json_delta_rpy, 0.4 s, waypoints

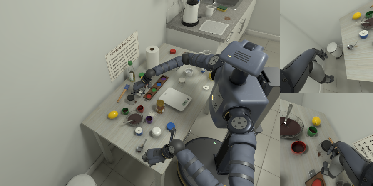R 590 -309 817, -2 0 -100, 99 13 -2, 14, tips 17 27 106, 17 68 107, 6 43 74, -10 40 66, -21 39 59. L 460 279 950, 0 0 -100, -100 9 0, 66, tips 15 -6 125, 24 -88 126, 7 -87 125, -10 -40 66, -21 -40 59. Base. Camera 441 720 1957, 9 -67 -73, -100 -6 -7

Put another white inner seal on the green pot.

{"right": {"position": {"x": 2.2, "y": -67.0, "z": -13.9}, "rotation": {"roll": 0.0, "pitch": -0.2, "yaw": -8.8}, "grip": 0.15, "thumb": {"thumb_x": -0.1, "thumb_y": -0.6, "thumb_z": -0.4}, "index": {"index_x": -0.5, "index_y": -0.1, "index_z": -0.1}, "middle": {"middle_x": 0.0, "middle_y": 0.3, "middle_z": -0.4}, "ring": {"ring_x": 0.0, "ring_y": -0.1, "ring_z": -0.6}, "little": {"little_x": 0.2, "little_y": 0.0, "little_z": 0.1}}, "left": {"position": {"x": -0.1, "y": 0.0, "z": -0.2}, "thumb": {"thumb_x": 0.1, "thumb_y": 0.8, "thumb_z": -0.1}, "index": {"index_x": 0.0, "index_y": -0.2, "index_z": 0.0}, "middle": {"middle_x": 0.0, "middle_y": 0.1, "middle_z": 0.0}, "ring": {"ring_x": -0.1, "ring_y": 0.1, "ring_z": -0.5}, "little": {"little_x": -0.5, "little_y": 0.0, "little_z": -0.7}}, "base": {"forward": -0.2, "left": 0.0, "turn_left": 0.0}}
